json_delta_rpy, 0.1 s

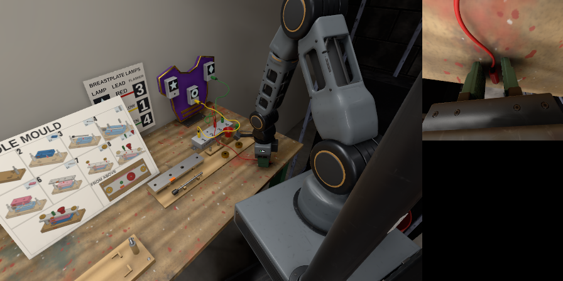R 350 -41 14, -9 -9 -99, 74 -68 0, 28. Base. Camera -119 401 618, 70 -34 -63, -45 -89 -2

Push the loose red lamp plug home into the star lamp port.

{"arm": {"position": {"x": 0.0, "y": 0.0, "z": 1.0}, "grip": 0.00}}
